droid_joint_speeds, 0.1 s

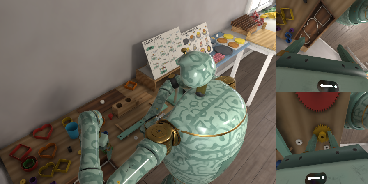R joints 77 0 -112 103 -140 90 163, 280 50 845, 1 -2 -100, -98 -18 0, 38. L joints 91 103 -69 137 -122 127 -70, 256 416 1118, 0 1 -100, -86 -50 0, 110. Torso joints 371. Base. Camera -276 655 1943, 56 -51 -65, -67 -74 0

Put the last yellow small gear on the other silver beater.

[-0.01, 0.00, 0.00, -0.02, 0.00, -0.01, -0.01, 0.66, 0.00, -0.01, 0.00, 0.00, 0.00, 0.00, 0.00, 0.00, 0.000, 0.000, 0.000, 0.00]
